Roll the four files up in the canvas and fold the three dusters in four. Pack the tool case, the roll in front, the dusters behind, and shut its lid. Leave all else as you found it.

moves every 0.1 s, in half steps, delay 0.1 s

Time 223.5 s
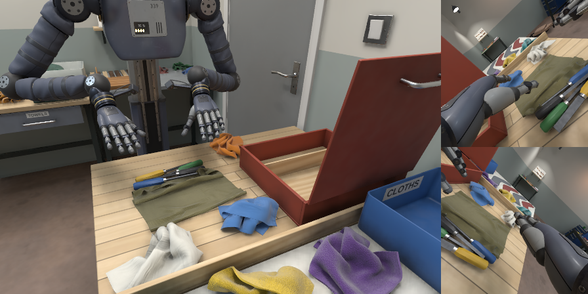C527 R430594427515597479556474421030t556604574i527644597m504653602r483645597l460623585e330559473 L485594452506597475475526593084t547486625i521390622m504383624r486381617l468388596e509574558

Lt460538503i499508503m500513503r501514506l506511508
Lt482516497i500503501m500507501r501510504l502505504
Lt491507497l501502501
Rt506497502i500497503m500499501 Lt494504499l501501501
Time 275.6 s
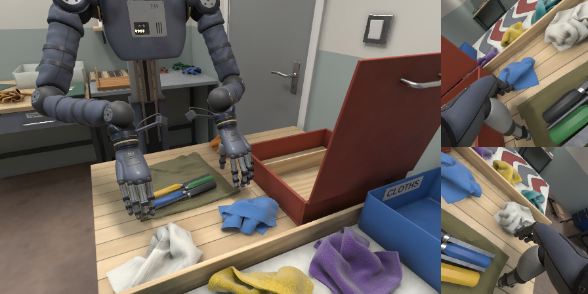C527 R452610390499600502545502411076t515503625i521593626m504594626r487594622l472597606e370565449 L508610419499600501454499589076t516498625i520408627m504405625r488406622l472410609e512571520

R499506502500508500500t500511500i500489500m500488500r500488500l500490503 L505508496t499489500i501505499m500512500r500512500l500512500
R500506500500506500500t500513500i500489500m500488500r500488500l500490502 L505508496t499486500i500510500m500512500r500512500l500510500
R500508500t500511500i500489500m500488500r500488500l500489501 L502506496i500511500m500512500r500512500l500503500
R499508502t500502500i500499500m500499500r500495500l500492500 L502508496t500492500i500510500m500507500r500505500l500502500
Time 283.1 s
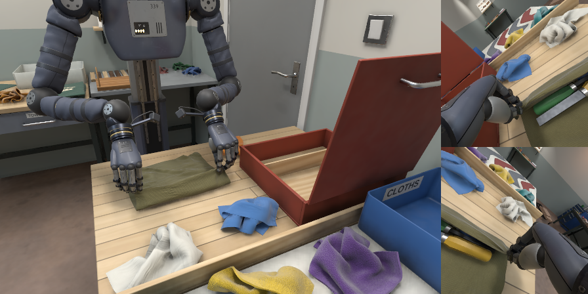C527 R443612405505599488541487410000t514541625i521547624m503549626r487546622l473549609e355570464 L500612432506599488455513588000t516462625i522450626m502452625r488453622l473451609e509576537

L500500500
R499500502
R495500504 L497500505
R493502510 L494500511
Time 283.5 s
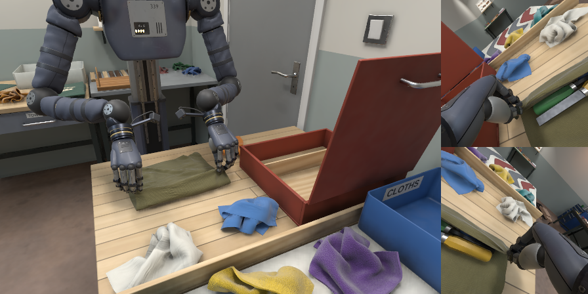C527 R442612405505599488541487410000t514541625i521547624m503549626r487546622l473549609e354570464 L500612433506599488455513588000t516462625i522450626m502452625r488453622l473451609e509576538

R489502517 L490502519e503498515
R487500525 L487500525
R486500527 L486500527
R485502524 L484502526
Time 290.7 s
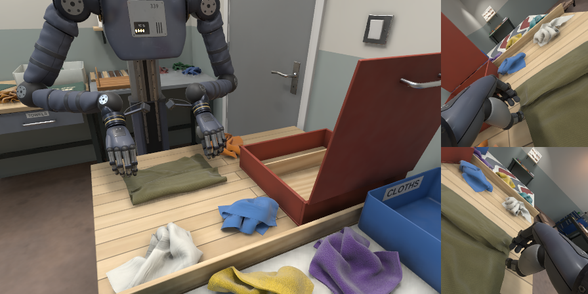C527 R432608426507599486546484413017t515531624i521562625m504563626r487563621l473565610e338566475 L488608453507599486457516589017t515470625i521438625m504438625r487437622l473435609e506576556

R480498551521494511500 L461500547520502508500
R480504551518496509500 L463506544519502508500e489502508
R483510541512498507500 L468510535512502507500
R488514527 L478514525507500504500
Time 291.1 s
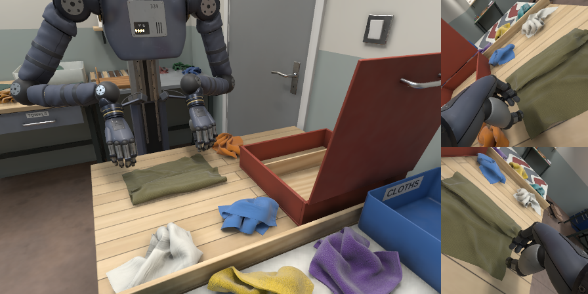C527 R427608438500600500550500413016t515531625i521562625m504563626r487563621l473565610e335564476 L479608463500600500458500591017t515469625i521438625m504438625r487437622l473435609e503577558

R493510512 L489510512
hold
hold
hold
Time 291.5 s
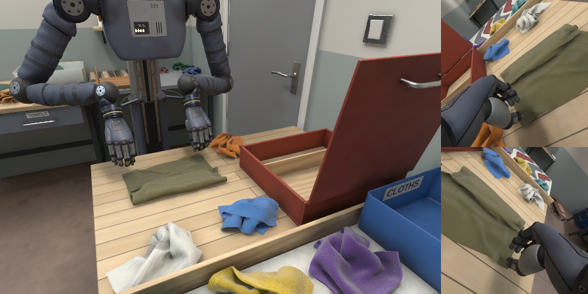C527 R426610440499600502550502413016t515531625i521562625m504563626r487563621l473565610e334564477 L477610466499600502458498591017t515469625i521438625m504438625r487437622l473435609e502577559

R502500501
R502500501t500496500i500504500m500503500r500504500l500504500 L501500498t500504500i500496500m500496500r500495500l500496500
R507498495t500488500i500512500m500512500r500510500l500510500 L505498491t500512500i500488500m500487500r500487500l500489500
R514496487501500498500t500480500i500520500m500517500r500517500l499517500 L508496481499502502500t500520500i500480500m500480500r500481500l500483500
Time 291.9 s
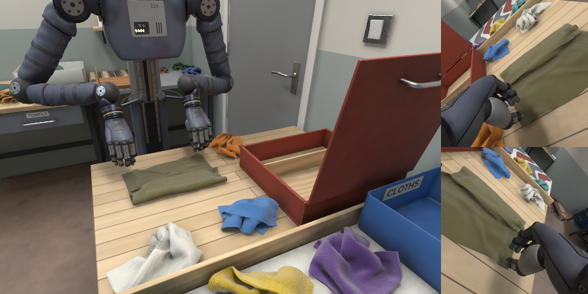C527 R426610440499600502550502413019t515530625i521564625m504564626r487565621l473567610e335564477 L477610466499600502458498591020t515471625i521436625m504436625r487435622l473433609e502577558

R518496482502500496500t500475500i500525500m500522500r500523500l499523499 L510496476498502504500t500525500i500475500m500475500r500476500l499476499
R516496482t500473500i500527500m500525500r500528500l499524496 L510496476498502504500t500527500i500473500m500479501r500480501l499475495
R518496482501500498500t500479500i500518501m500521500l501518494 L508496477498502504500t500521499i500480500m500480499r500480500l500482494
R517496484502500496500t500487499m500515499r500514500l501510495 L508496477m500487499r500487499
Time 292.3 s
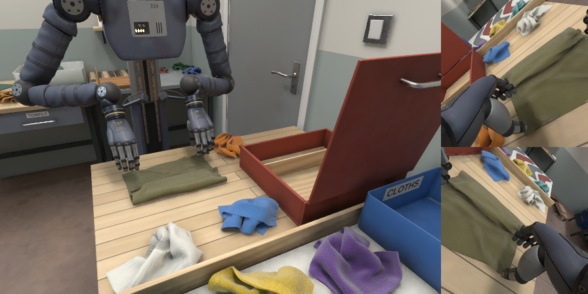C527 R430609437501600502550502413078t515500625i521595626m504591626r487593622l471594607e338566474 L479609461497600501459497591079t515501625i521405626m504408626r487409623l472405607e503577555

R517496484i500504499 L508496477499502502500r500492499
R516496483502500496500r500503500 L508496477498502504500
R518498482 L509498475498502504500l499496498
R518498482502500496500i500501500 L508498477499502502500
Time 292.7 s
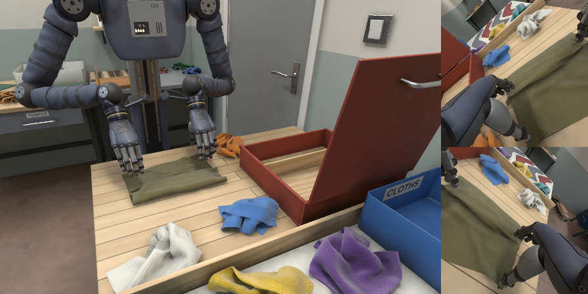C527 R434608433503600504550502414095t515492624i521602625m504602625r487602622l473598606e341567472 L481608455494600500461498592094t515508624i521398625m504398625r487398622l473402606e504577551

R517500484 L508500477499504502500
R517500484501500498500 L508500477498504504500
R517502484502500496500 L508502477496502503500
R518502482 L509502475496502503500
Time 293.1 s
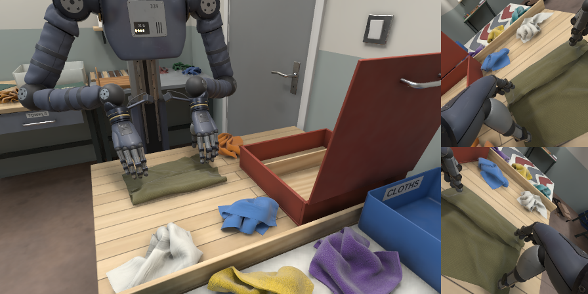C527 R438609429505600505550502414095t515492624i521602625m504602625r487602622l473598606e345568470 L483609450493600499463498593095t515508624i521398625m504398625r487398622l472401605e506577547

R518502482500500496500 L506502476498502504500
R517502484 L506502476498502504500
R518500482502500496500 L506500476498502504500
R518500482502500496500 L508500477498502504500e512496481
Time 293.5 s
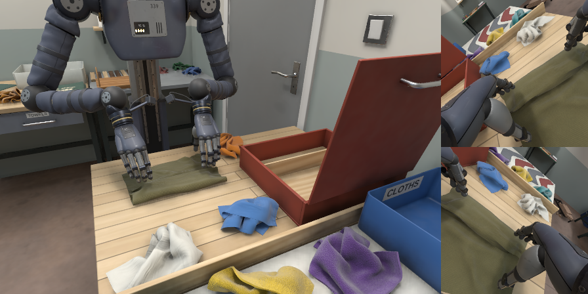C527 R442609426508599506550501414095t515492624i521602625m504602625r487602622l473598606e349569468 L484609444490599498464498593095t515508624i521398625m504398625r487398622l472401605e506577543

R517502484 L508502477498504504500
R517502484499500497500 L508502477
R518502482500500496500 L508502477499502502500
R516504482502500496500 L506502476496502503500
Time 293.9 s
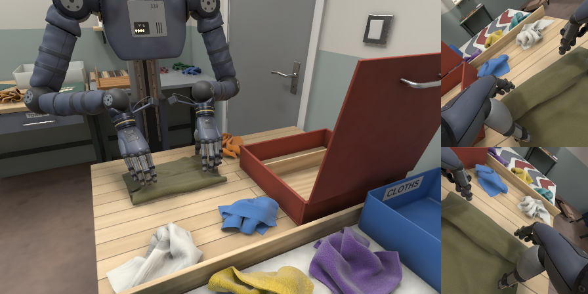C527 R446609422510599507550501414095t515492624i521602625m504602625r487602622l473598606e352570466 L486609439488599497466499594095t515508624i521398625m504398625r487398622l472401605e508576539

R516506483 L505506478
R515510488501500498500e513500489 L506510480499502502500
R515516490 L505516482
R511518492 L503518486
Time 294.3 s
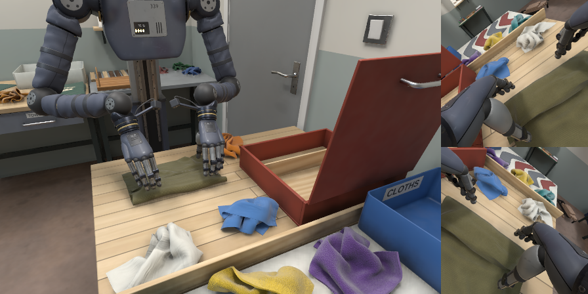C527 R449611419511599508551501414095t515492624i521602625m504602625r487602622l473598606e355570464 L487611435487599496468499595095t515508624i521398625m504398625r487398622l472401605e509576536

R505512496 L501512494
hold
hold
L500500500
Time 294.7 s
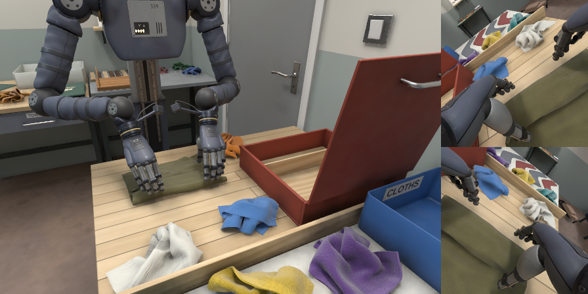C527 R450613419511599508551501414095t515492624i521602625m504602625r487602622l473598606e356570464 L487613434487599496468499595095t515508624i521398625m504398625r487398622l472401605e508576536

R500500500
R500504500 L500504500
R500508500 L500508500
R500512500 L500512500
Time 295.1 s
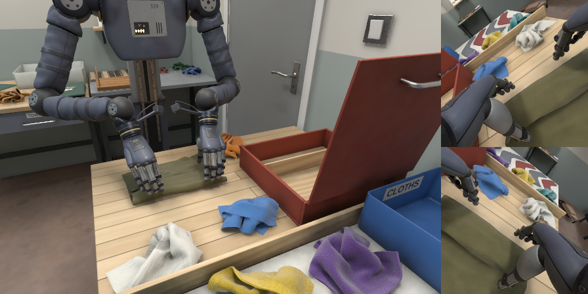C527 R450614418511599508550501414095t515492624i521602625m504602625r487602622l473598606e356570464 L487614434487599496468499595095t515508624i521398625m504398625r487398622l472401605e508576536

R502516501 L500516500
R502518501 L500518500
R500518500 L499518502
R500518500 L499518502
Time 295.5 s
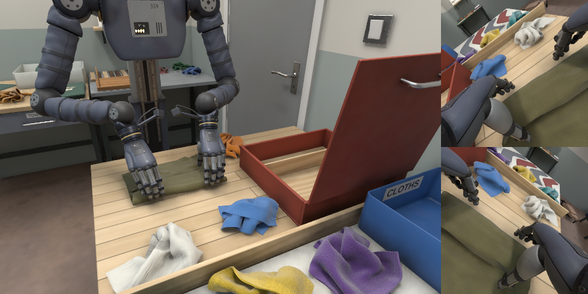C527 R450618418511599508551501414095t515492624i521602625m504602625r487602622l473598606e356571465 L487618434487599496468499595095t515508624i521398625m504398625r487398622l472401605e508576537

R500518500 L500518500
R500514500 L500514500
R500510500 L500510500
hold
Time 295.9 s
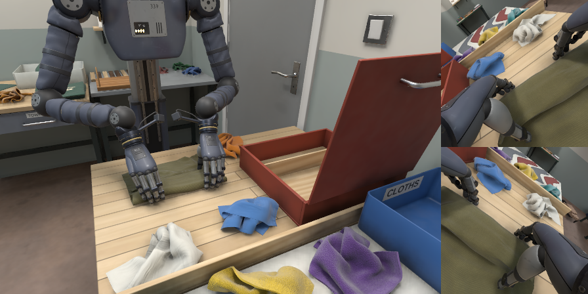C527 R450621418511599508551501414095t515492624i521602625m504602625r487602622l473598606e357571466 L487621434487599496468499595095t515508624i521398625m504398625r487398622l472401605e507576537

L500502500
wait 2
R501500498t500505500i500496500m500495500r500497500l499495502 L501500498t500494500i500504500m500505500r500504500l500504502
R502500496t500513500i500488500m500487500r500489500l500488504 L502500496t500487500i500512500m500513500r500511500l500511504
R502500496r500489500l500488503 L501500494t500487500r500511500l500511504
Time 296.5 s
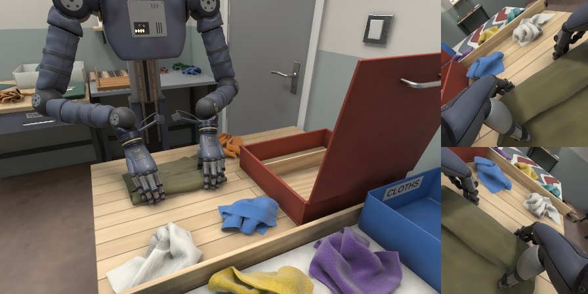C527 R450621418511599508551501414090t515495624i521599626m504600625r487601622l473594607e357571466 L487621434487599496468499595089t515505624i521401626m504400625r487400622l472403606e507576537

R502500496t500511500i500490500m500488501r500489500l500488501 Lt500488500i500510499m500513500r500511500l500510502
R502500496t500512500i500489500m500488500r500489500l499494499 L502500496t500487500i500511500m500512500r500511500l500506500
R502500496t500512500i500489500m500488500r500489500 L502500496t500487500i500512500m500512500r500512500l500505500
R502502496t500506500i500494500m500490500r500489500l499502499 L502500496t500497500i500502500m500501500r500504500l500501500
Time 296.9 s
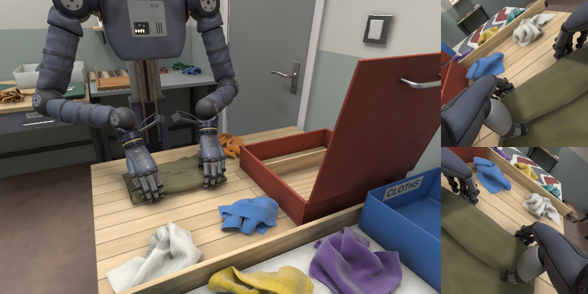C527 R451621417511599507550501414065t515506624i521588626m504584625r487584622l473578610e358571465 L487621432487599496468499595069t515496624i521412625m504413625r487417622l472416609e507576536

R502500496t500508500i500498500m500500499r500498500l500505499 L502500496t500489500i500504500m500501500l500499500
R502500496t501515499i500494500m500499500r500499500l500502500 L502500496t500483499i500507500m500502499r500500499l501500500
R503500495t501520498i500491499m500498499r500499500 L501502494t501479499i500510500m500504500r500501500l500501500
R503500495 L501502494i500511500m500505500r500502500l500502500
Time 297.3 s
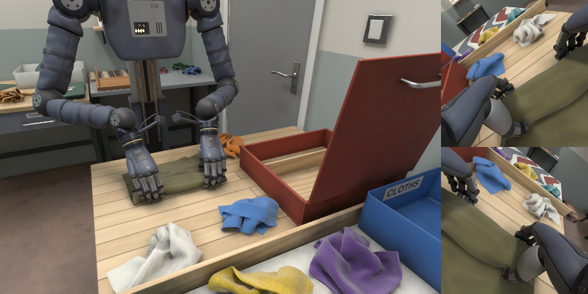C527 R451621416511599507551501414055t515513624i521585625m504581625r487580622l472582609e358571465 L488621432487599496467499595061t515491624i521414625m504415625r487419621l473417609e507576535

R505500496t501518497i500489499m500495499r500497500l500497500 L501502494t501481499m500506500r500502500
R505500496t501519498m500495500r500497500l500496500 Lt500481498i500511500l500501500
Ri500490500 L500504496l500501500
R504498497m500494500r500497500 L500504496
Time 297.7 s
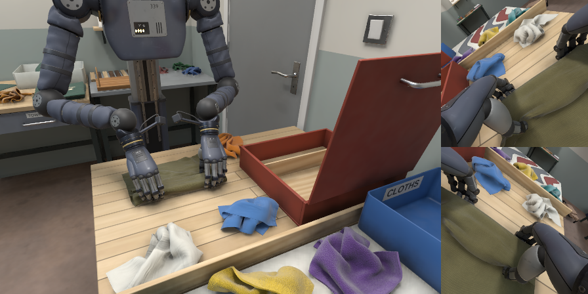C527 R452621416511599507551501414053t514513625i521582625m504580625r487579622l472579609e359571464 L488621431487599496467499595060t515490625i521415625m504415625r487420621l472418609e507576534

R505500496t502520497r500496499 L500504496
Ri500491499l500499500
Ri500490499m500495499l500498500 Li500511499r500501500
Lt501481498
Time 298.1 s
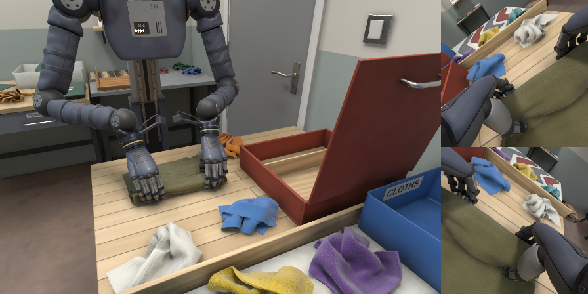C527 R452621415511599507550501414051t514513625i521581625m504577625r487577622l472578609e359571464 L488621430487599497467499594060t515490625i521415625m504416626r487421621l472419609e507576533

Rt502520497
Rr500497500 Lm500505499l500501500
hold
hold
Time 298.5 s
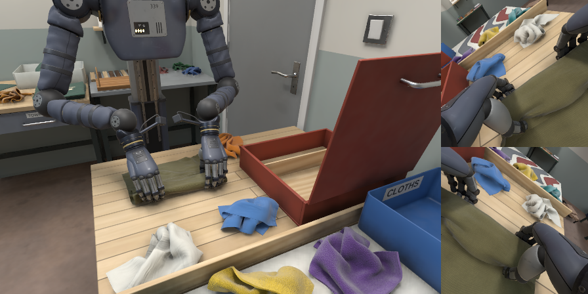C527 R452621415512599507550500414051t514513625i521581625m504577625r487577622l472576609e359571464 L488621430487599497467499594059t515490625i521415625m504416625r487421621l472420609e507576533

R501500498t502518498i500492500m501497500r501498500 L498504499t501483498i500509500l500499500
Rt501509499i500497500m501501500r501502500l500504500 L499504497t500491500i500504501m500501500r500496500l500495501
R502498496t501500500i500502501m500506501r500507500l501506500 L499502497t500501500i500499500m500497500r500491500l501494501
Rt501496499i500503500m500507500r500508500l500509500 Lt500504500i500497500m500496500r500490500l501494500
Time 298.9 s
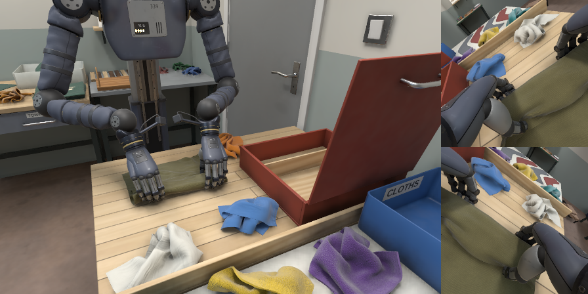C527 R452621415512599507550501414053t514513625i521582625m504579625r488579622l472580609e359571464 L488621430487599497467499595061t515491625i521414626m504415625r487418621l472414610e507576533

Rt501496500i500502500m500506500 Lt500505500i500497500m500496500
Rt501496500i500501500l500504500 Lt500505500l500496499
Rt500498500i500501500m500501500 Li500499500
Rt499500500 L500502500
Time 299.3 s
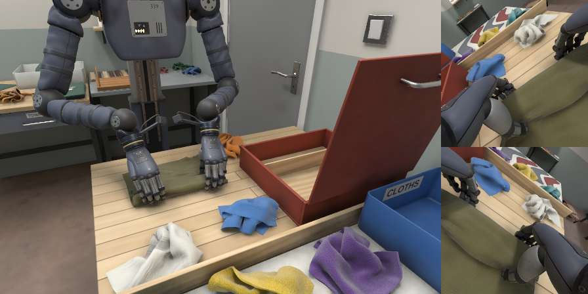C527 R452621415511599508551501414062t515508624i521585625m504585625r487585622l472587609e360571464 L488621430487599496468499595069t515496625i521411626m504412625r487411621l473410609e507576533

Rt500501500
R500498500i500499500 L500498500t500496500i500502500m500501500r500506500l500504500
R500488500 L500490500t500489500i500505500m501503500
R497476501 L501478503t500483499i500508500m501505499l499504500
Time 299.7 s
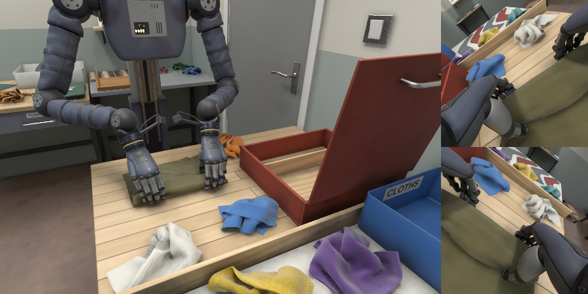C527 R452620415511599508550501414061t515509624i521585625m504585625r487585622l473587609e360571463 L488620430487599497468499595065t515493625i521413625m504412625r487415621l474415610e507576533

R496462503 L500462504t500487499m500505499r500503500l499501499
R490456506 L498454512t500493499i500506500m500505500r500505500l499502498
R483460516498500504500 L495458527500496496500t500498500i500505500m500506501r500508500l499505498
R475470525496500507500 L491468538502494492500t500509501i500497500m500499501r500498500l500497498
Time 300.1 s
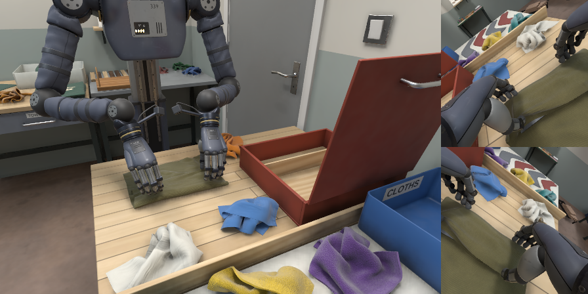C527 R450611417510599507550501414060t515509624i521584625m504585625r487585622l473587609e357570463 L488611434489599496466500594045t515481624i521421625m504420625r487422621l473422610e508576535

R470478532496500507500 L486478547504494493500t500514501i500491500m500493500r500490500l500492499e499502527
R466486534496500507500 L485486551504496493500t500513500r500489500
R463496535497500505500e465492515 L484496552503496495500
R461500536497502505500e462492516 L483500550503496495500
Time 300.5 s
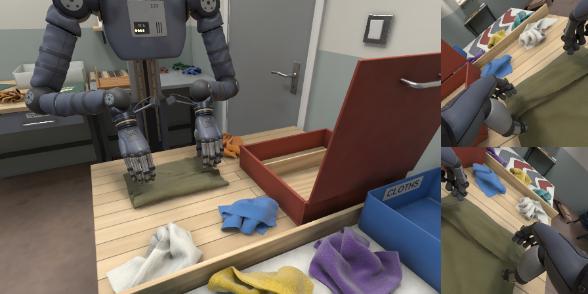C527 R443608423506600504550500414060t515509624i521584625m504585625r487585622l473587609e350569466 L485608443493600498463500593067t515494624i521412625m504412625r487412621l473413609e507577542

R461502536499502506500 L482502552505496496500
R461502536499500506500 L482502552505496496500
R462502534499500506500 L482504552505496496500
R463504535499502506500 L482504552503496495500
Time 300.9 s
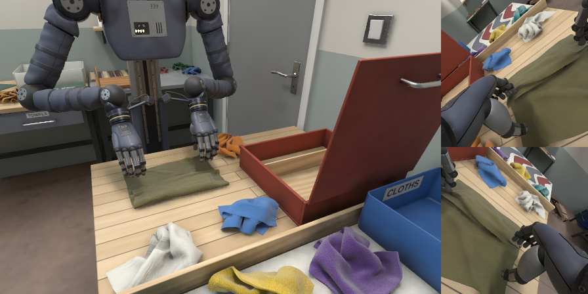C527 R434609431502600503550501413060t515509624i521584625m504585625r487585622l473587609e343567470 L481609454497600500460498592068t515495624i521412625m504412625r487411621l473413609e504577550

R463508535 L483508550503496495500
R466514534498500504500 L485514546504496497500
R475518525 L488518536
R484518517 L492516523
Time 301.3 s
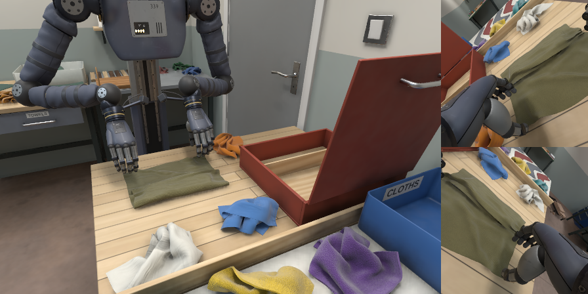C527 R427611437499600501549501413060t515509624i521584625m504585625r487585622l473587609e336565476 L478611464499600502458498591068t515495624i521412625m504412625r487411621l473413609e502577558

R494510508 L497510510
hold
hold
hold
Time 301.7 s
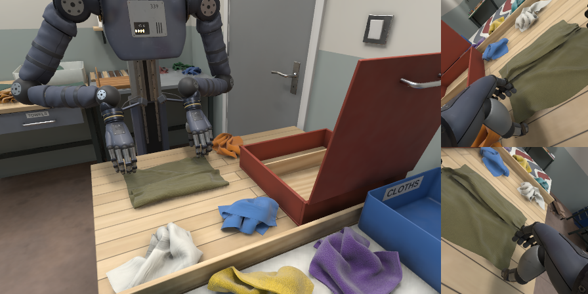C527 R426613438499600501549502413060t515509624i521584625m504585625r487585622l473587609e335565477 L477613465499600502458498591068t515495624i521412625m504412625r487411621l473413609e502577559

R500504500502502501500t500509500i500491500m500492500r500492500l500492500 L504504502t500490500i500508500m500508500r500509500l500508500
R500508500t500512500i500488500m500488500r500488500l500489500 L509508500t500486500i500512500m500512500r500512500l500512500
R498510499500502500500t500512500i500488500m500488500r500488500l500490500 L510510498i500512500m500512500r500512500l500511500
R500510500500504500500t500502500i500499500m500497500r500494500 L510508498t500489500i500512500m500512500r500512500l500505500
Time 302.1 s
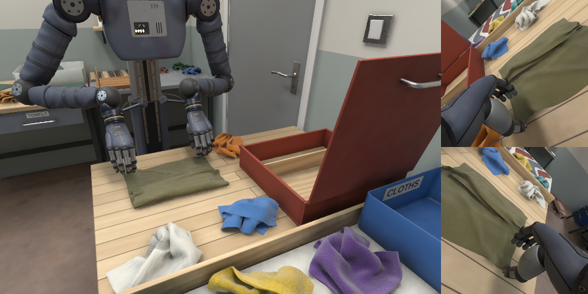C527 R426614438499600502548502412037t515520624i521572625m504573625r487573622l473576610e335565477 L479614465499600502458497591043t515482624i521424626m504424625r487423622l473424609e503576560

R500508500t500508498i500496499m500498499r500495500l500495500 L509508500t500499500i500502500m500501500r500506500e513496500
R500508500500504500500t500501500i500497500m500497500l500498500 L509510500t501487498i500507499m500503499r500505500l500503500
R501508498t500503500m500495500l500497500 L509510500t500497500i500504500m500504500r500503500l500504500
R501510498500502500500t500499501i500500501m500499501 L509508500m500505500r500502500
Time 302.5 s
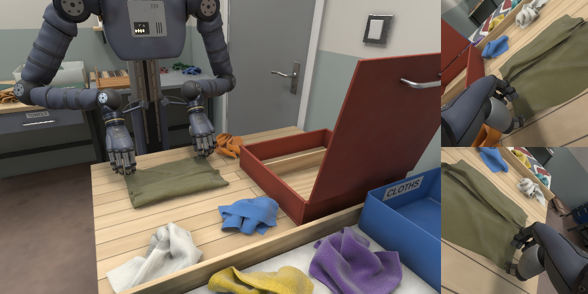C527 R426616438499600502545502411033t515523624i521570625m504571625r487570622l473573610e336566478 L481616465499600502458498591030t516474624i521430625m504428625r487429622l473427609e505576560

R498510499500502500500t501514497i500494499m500497499 L506508501i500499500m500501500
R500510500500502500500t500502500i500499500m500499500 L504510500t501487497i500507498m500502499
R500510500t501509498i500494499m500496499 L503512499t499500500i500501500m500501500
R500512500t499494502i500502501m500500501 L503512499i500500501
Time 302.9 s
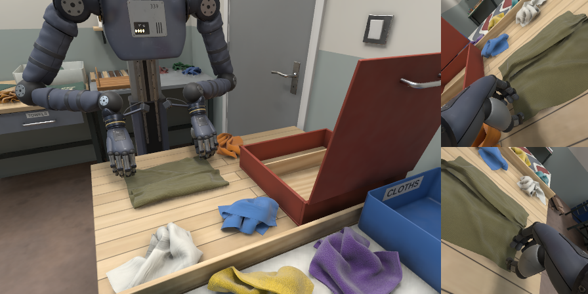C527 R426618438499600502544502410022t516530623i521566625m504568625r487569622l473572610e337566479 L482618465499600502458497591023t516470623i521434625m504431625r487430622l473429609e505575560

R500514500 L502512501i500497501
R500512500 L502512501
Rt500498500i500501500 L500508500t500501500
hold
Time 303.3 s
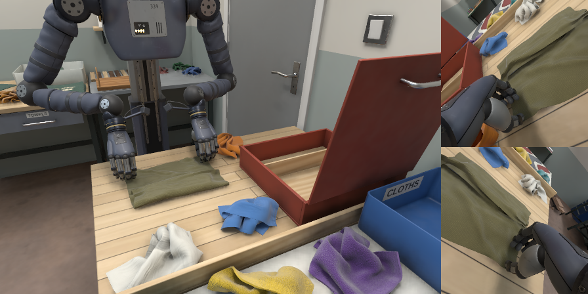C527 R426620438499600502544502410029t515525624i521569626m504569626r487569622l473572610e337567479 L482620465499600502458498591029t515475624i521432625m504431625r487430622l473429609e505575561

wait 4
R500502500
R500506500 L500504500
R500510500
R500510500 L499504502
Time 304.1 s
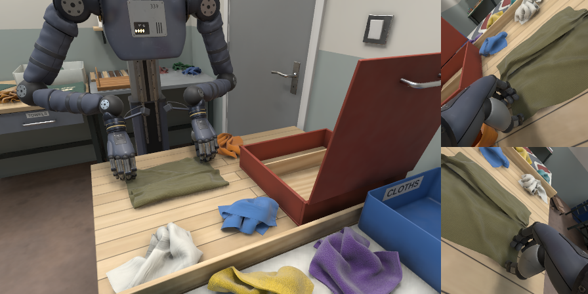C527 R426621438499600502544502410028t515525624i521568625m504568625r487569622l473572610e337567480 L482621465499600502458498591029t515475624i521432625m504431625r487430622l473429609e505575561

R499510502
Rm500501500 L500504500
L501504498
Ri500502500 L501504498
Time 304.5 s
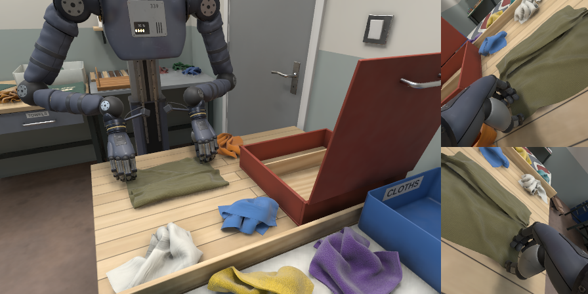C527 R426621438499600501544501410028t515525624i521568625m504568625r487569622l473572610e337567480 L482621465499600502458498591029t515475624i521432625m504431625r487430622l473429609e505575561

Rm500502500 L500506500i500499500
Ri501502500 L500506500
R499510502i501502501m500502501
Li500498501m500499501
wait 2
Lm500498501
R500510500t500504500i500496500m500496500r500494500l500495500 L501506498t500496500i500505500m500504500r500505500l500505500
R501510498 L502508496
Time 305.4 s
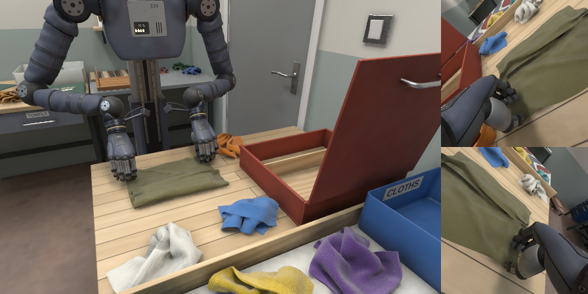C527 R426621438499600501544501410028t515525624i521568625m504568625r487569622l472572610e337567480 L482621465499600501458498591028t515475624i521432625m504432625r487431622l473429609e505575561

R502510496t500505500i500496500m500496500r500494500l500495500 L503508495t500496500i500505500m500505500r500505500l500505500
R501510498t500504500i500496500m500496500r500494500l500494500 L502506496t500496500i500506500m500505500r500505500l500505500
R501508498t500504500i500496500m500496500r500494500l500494500 L502506496t500496500i500505500m500504500r500505500l500505500
R501508498t500504500m500496500r500494499l500494500 L502508496i500505500m500504500r500505500l500506500
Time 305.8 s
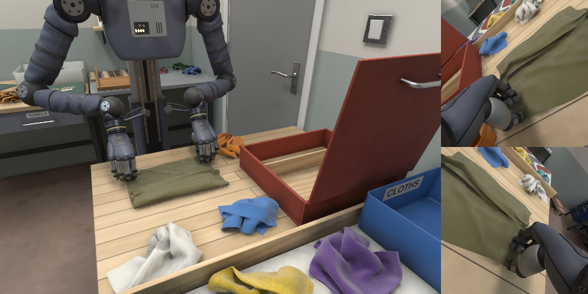C527 R427621437499600501544502410018t515530624i521563625m504562625r487560622l472563610e338567479 L482621464499600501458498591016t515470624i521439626m504439625r487438622l473437609e505576560

R502510496t500505500i500496500m500496500r500494499l500494499 L502508496t500496500i500506500m500505500r500505500l500506500
R500508496t500505500i500496500m500496500r500494500l500494499 L501508498t500496500i500505500r500505500l500506500
R501508494t501506500m500496501l500494500 L501510498t500496500i500506500m500504500r500505500l500506500
Rt501506499i500496500m500496500r500495500l500495500 L501510498t500496500i500506499m500505500r500505500l500506500
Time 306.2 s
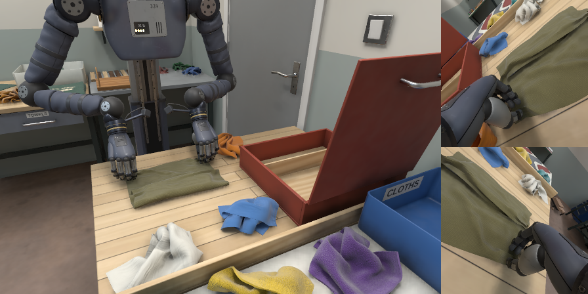C527 R427621436499600502544502410011t514533625i521558625m504558625r487554622l472557609e339567479 L483621463499600501458499591007t515466624i521444626m504443625r487443622l472443610e505576559

Rt501507499i500496500m500496500r500494500l500495500 L501510498t500496500i500506499r500505500l500506500
Rt501507499m500495500l500495500 Lt500496500i500506499m500505500r500505500l500505500
R498508499t500505500i500496500 Lt500495500m500504501r500505500
R498508499t500504500i500496500m500496500 L500508500t500494500m500504500r500505500
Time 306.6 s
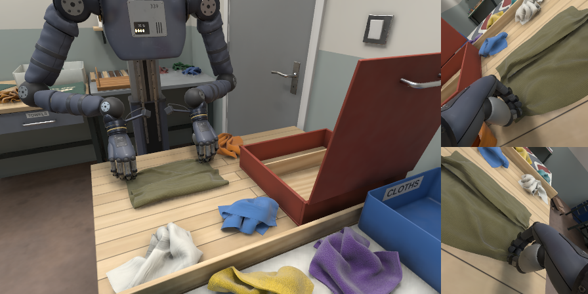C527 R427622436499600502544502410000t515539624i521554625m504552625r487548622l472550609e339567478 L483621463499600502458498591000t515463625i521450625m504449625r487450622l472450610e505576559

R498510499t500504500m500495500 Lt500493500i500503499m500504500r500503500
Rt500506500i500495500 Lt501491497i500504498m500502499
R497510501t500501500i500495499m500496500 L502508501t503477491i499512495m500506497
R497510501t500501499i500494498m500499499 L502508501t505465482i497518491m501509495
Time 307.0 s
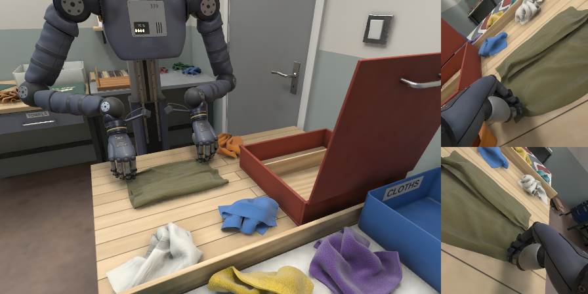C527 R428621435499600502544502410000t515539626i521553626m504550626r487547622l472549609e339567478 L483621463498600502458498591000t515461625i521452625m504451625r487453622l472451610e505576559

R497510501t501516494i499491497m500495498 Lt505464480i497520490m501510495
Rt503530487i498485494m501492496 Lt506468482i495519490
Rt505540479i498480490m501489494
Ri499479490
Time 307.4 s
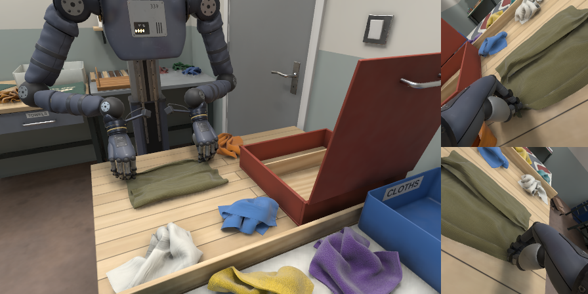C527 R428621435499600502544502410000t515540625i519552626m505549626r487547622l472549609e339568478 L483622463499600502458498591000t514452622i522453625m505453624r487453622l472451610e505576559

hold
hold
hold
R500504500 L501500498
R500498500 L501492498
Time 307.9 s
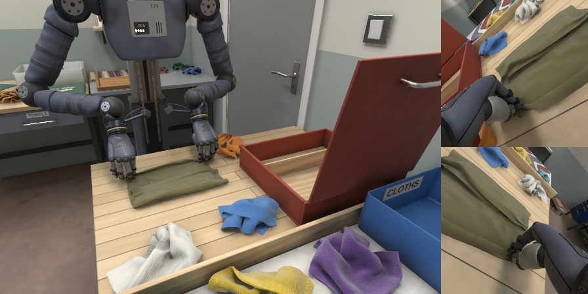C527 R427621435499600502544502410000t517540625i521552626m508550626r487547622l472549609e339567478 L483621463499600502458497591000t514452622i522453625m505453625r487453622l472451610e505576559

R501488498 L502484496
R499478497 L502476496
R502474496 L503474495502500501500
R505474491502500501500 L503474490
